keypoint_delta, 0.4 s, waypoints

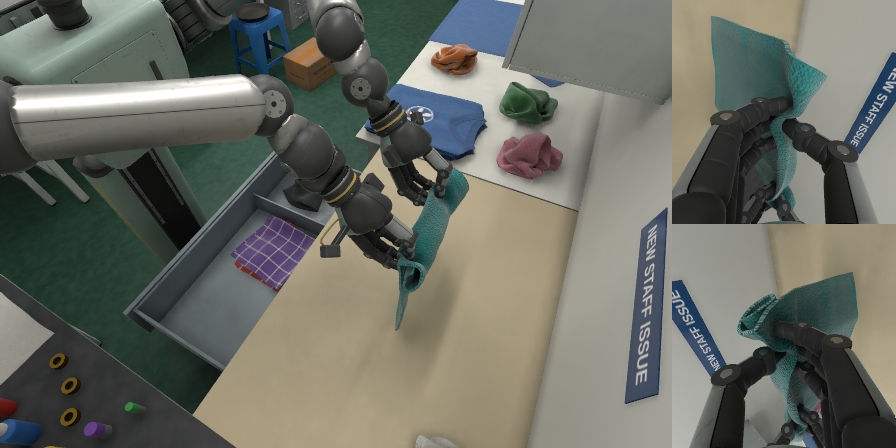R 89 507 304, 63 73 -28, -60 68 41, 3, tips 0 -6 143, 23 0 143, 0 14 148, -23 5 146. L 161 509 434, 56 74 -39, 67 -67 -31, 2, tips 0 6 142, 23 -4 144, 0 -14 147, -23 -7 145. Base. Camera 1592, -4 81 59, 100 4 0

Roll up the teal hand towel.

R499501498497502500503496496t500517490i500498499m500481493r500491495 L502500502497504503503498500t500484491i500505497m500514494r500508496 B500500500
